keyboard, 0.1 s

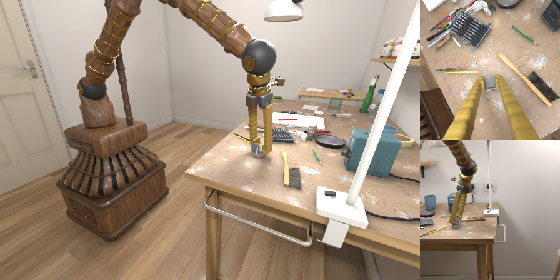R 194 310 662, 18 95 24, 60 8 -79, 31. Camera 352, 0 40 92, 100 0 0

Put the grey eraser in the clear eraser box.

> a1 f2 i1 q1 l3 x4
